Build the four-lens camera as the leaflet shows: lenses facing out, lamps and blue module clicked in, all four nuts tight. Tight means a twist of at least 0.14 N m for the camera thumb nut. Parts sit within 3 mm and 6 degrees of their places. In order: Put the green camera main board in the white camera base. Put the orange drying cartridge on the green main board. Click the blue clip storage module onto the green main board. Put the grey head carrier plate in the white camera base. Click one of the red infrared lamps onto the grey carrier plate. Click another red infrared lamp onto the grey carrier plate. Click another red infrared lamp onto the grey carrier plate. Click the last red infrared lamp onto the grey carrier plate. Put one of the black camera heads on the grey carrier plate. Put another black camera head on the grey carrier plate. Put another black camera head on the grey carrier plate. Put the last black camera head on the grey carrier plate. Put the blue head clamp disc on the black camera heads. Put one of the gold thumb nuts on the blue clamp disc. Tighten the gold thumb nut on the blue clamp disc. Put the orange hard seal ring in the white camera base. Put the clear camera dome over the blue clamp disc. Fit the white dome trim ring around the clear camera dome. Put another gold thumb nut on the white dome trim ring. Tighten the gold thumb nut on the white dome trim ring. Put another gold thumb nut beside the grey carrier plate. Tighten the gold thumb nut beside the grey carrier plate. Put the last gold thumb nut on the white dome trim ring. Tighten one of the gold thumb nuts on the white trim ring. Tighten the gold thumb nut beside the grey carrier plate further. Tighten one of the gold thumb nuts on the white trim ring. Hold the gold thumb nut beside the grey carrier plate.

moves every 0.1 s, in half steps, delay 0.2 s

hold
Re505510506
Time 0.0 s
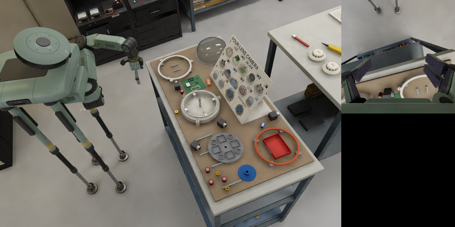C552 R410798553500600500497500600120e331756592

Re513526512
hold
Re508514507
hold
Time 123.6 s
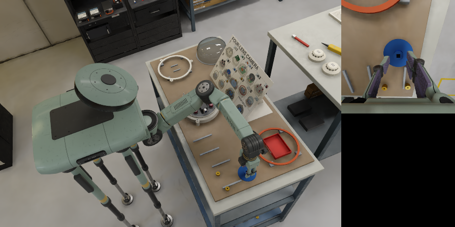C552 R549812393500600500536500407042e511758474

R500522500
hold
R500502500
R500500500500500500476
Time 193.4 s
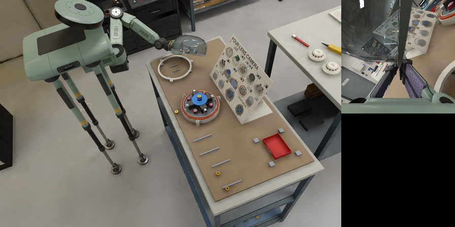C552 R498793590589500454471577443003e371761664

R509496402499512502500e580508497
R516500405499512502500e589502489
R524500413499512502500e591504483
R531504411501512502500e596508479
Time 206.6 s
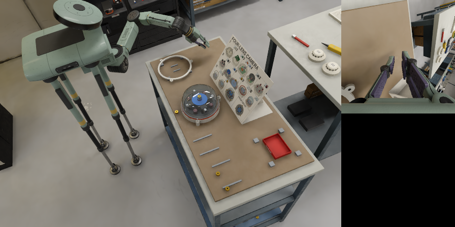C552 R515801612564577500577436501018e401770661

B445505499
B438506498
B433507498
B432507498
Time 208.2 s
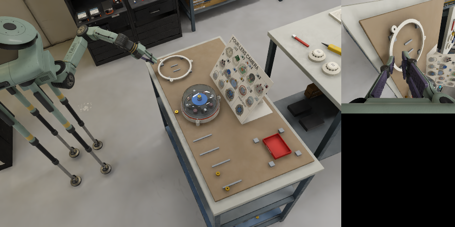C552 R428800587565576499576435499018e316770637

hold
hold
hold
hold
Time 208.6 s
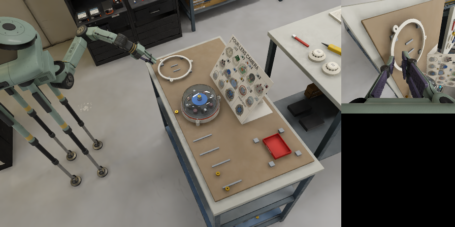C552 R429801587564577499577436499018e316770638

R502506501
R502512499
R505524497499500502500
R507534496
R512542495
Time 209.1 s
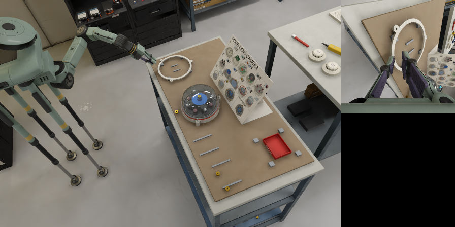C552 R429802587564577499577436499018e316771638

R514540496
R514536496501500502500
R515528498e514506496
R511518499e507502498
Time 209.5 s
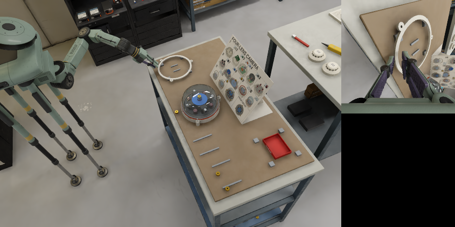C552 R431810586564577499577436499018e318775637

R506510500e502504501
Re502500499
hold
hold
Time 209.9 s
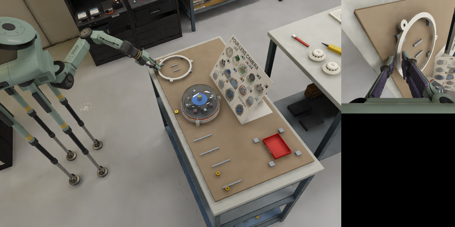C552 R433814586563578500578437499018e321776637

hold
R502502501
R504506501
R506508500
R506508500
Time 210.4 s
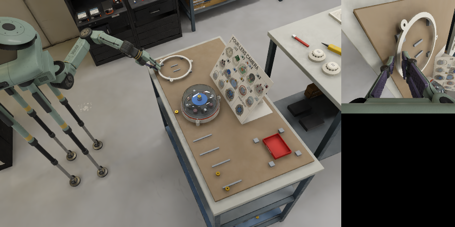C552 R434814586563578500578437499018e321776637

R506508500
R506508500
R500500500
hold
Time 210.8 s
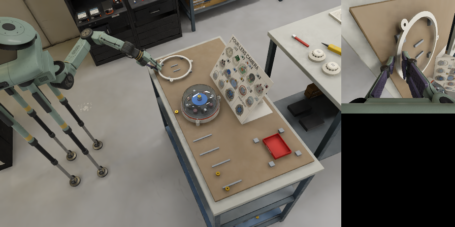C552 R435816586563578500578437499018e322777636

hold
hold
hold
hold
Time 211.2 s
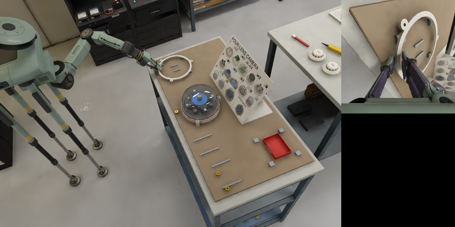C552 R435816586563578500578437499018e322777636

R500500500500500500482
R500502500
hold
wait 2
R500500500500500500500
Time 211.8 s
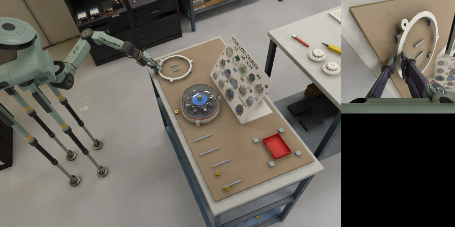C552 R435816586563578500578437499015e322777636

hold
hold
R500500500499500489500
R498500499500500479500
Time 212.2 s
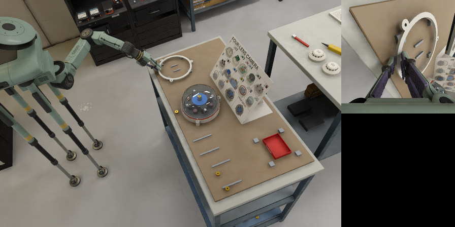C552 R435816586563578500578437500014e322777636

R498498501500500473500
R498498501499500468500
R500498500498500464500
R498498499499500462500
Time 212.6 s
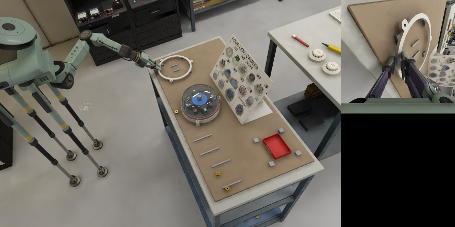C552 R434816586574568500568426499013e318781639

R498500499501500463500
R498500499499502460500
R498500499499502462500
R498498499501500463500e467598490
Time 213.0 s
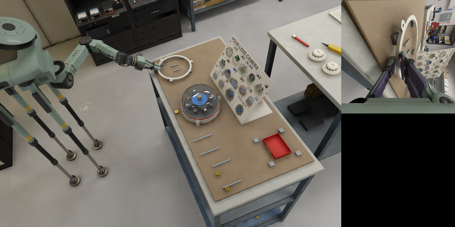C552 R434816586589545500545411500012e310795642

R498498499501500463500
R499498502500500465500
R499498502500500466500
R500494500501500469500
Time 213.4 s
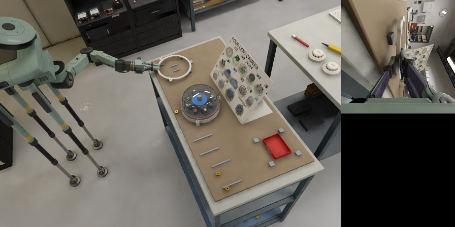C552 R434815586599515499515401500008e301823638

R500494500500500479500
hold
hold
hold
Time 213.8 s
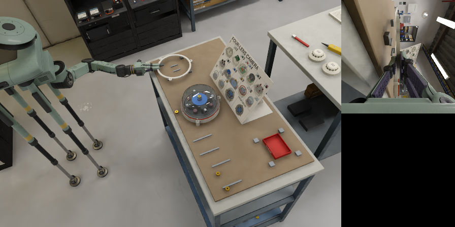C552 R434814586600500499500400500007e298835633

hold
R493500494501496498500
R485502487501492498500
R477502479501486498500
R471502472501482496500
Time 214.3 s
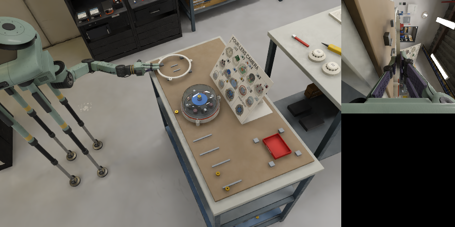C552 R433814585600500501500400500007e298838631

R464502466501480496500
R460504465499478496500
R462508466499478496500
R467512469501482498500e518540462
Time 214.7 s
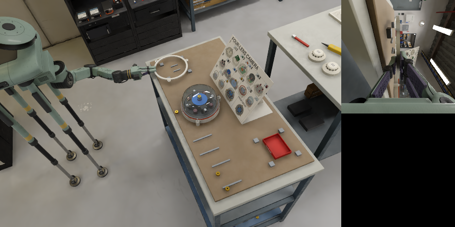C552 R427815580599499513499400499007e300845626

R479518479501488498500e508526475
R489524488501494498500
R495522496
R498516499500498500510
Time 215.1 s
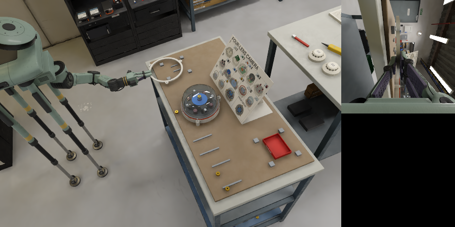C552 R420817574597498526498400499007e303854618

R500508500501498498507
hold
hold
hold
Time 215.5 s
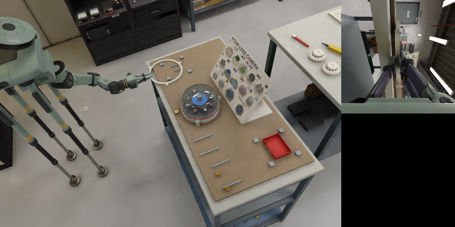C552 R420821574596497528497400499012e301856616

hold
R498502499
R494502498
R494502498
R494500498
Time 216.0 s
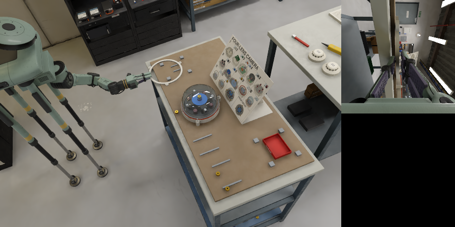C552 R419821573596497528497400499015e301856616

hold
hold
R500500500500500500486
hold
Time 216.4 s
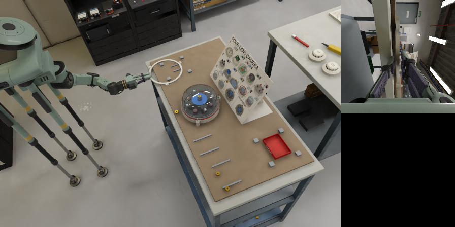C552 R418821573596497528497400499015e300856616

hold
hold
hold
hold
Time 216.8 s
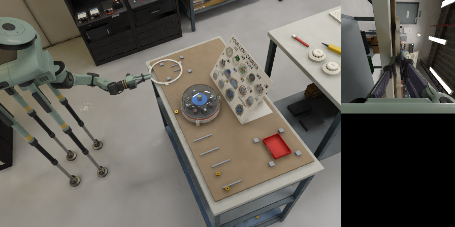C552 R418821573596497528497400499008e300856616

hold
hold
R500492500
R500480500
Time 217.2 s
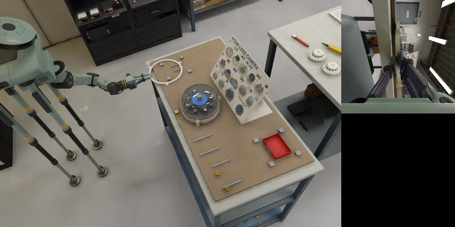C552 R418821573596497528497400499008e300856616

R503462497500502500500
R505448489
R512438483501504496500
R519436470501508496500
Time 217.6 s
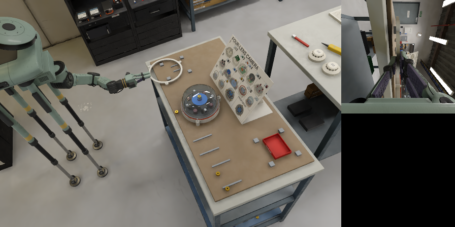C552 R419816573596498527499400499008e305854617

R529438459499512496500
R535438448501514496500e573460499
R538440445501514496500e576454498
R538442445501514496500
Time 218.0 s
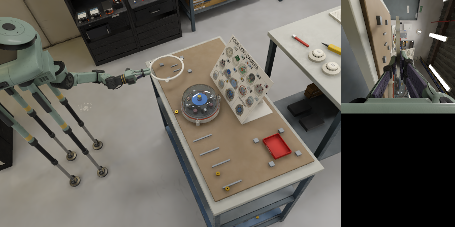C552 R423803566598498521498400500008e320847617

R538446445499514496500
R536446442501514496500
R539446441501514498500
R541450439501512498500
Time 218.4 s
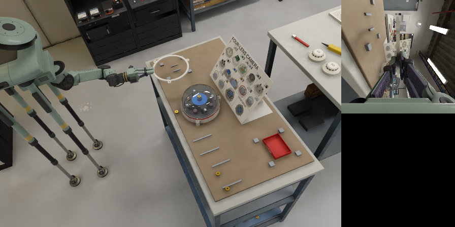C552 R431793555599497512497400500008e331840616

R544462438501510496500
R545474434501506496500e555466464
R547486433499504498500e553470455
R549492427e554474447
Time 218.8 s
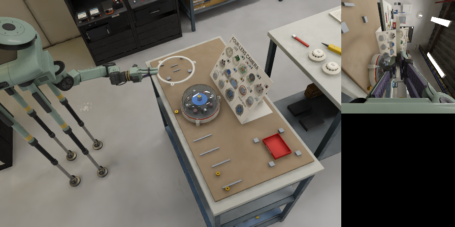C552 R441782541600497503497400500008e348829608

R549498427
R548498431
R548498431
R547500435
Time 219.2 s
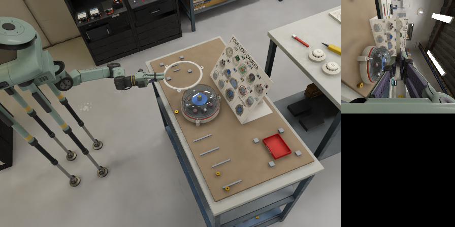C552 R450780527600497502497400501008e356825599

R548504431
R549506429e532478441
R542514436
R537522446
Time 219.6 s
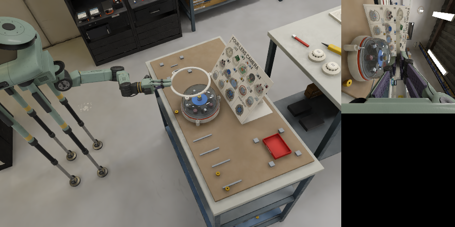C552 R461780511600497502497400501008e367819583

R528528462
R518530474
R510524488
R504514495
